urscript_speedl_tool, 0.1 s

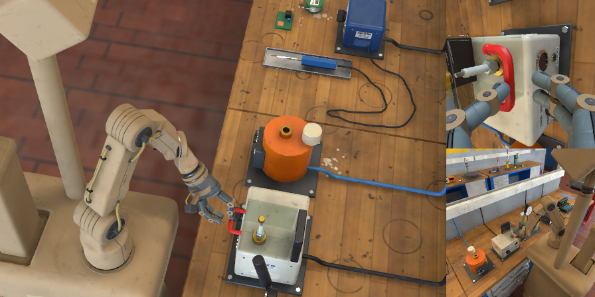R 42 1445 852, 52 79 -33, -80 58 15, 19, tips 0 -17 122, 10 16 123, -10 17 123. Camera 2510, 2 81 59, 100 -3 0

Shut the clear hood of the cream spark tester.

speedl(in_tool([-0.011, 0.017, 0.035, 0.00, 0.00, 0.00]), a=5)
rq_move(210)
set_thumb([0.000, 0.000, 0.000])
set_index([0.000, 0.000, 0.000])
set_middle([0.000, 0.000, 0.000])
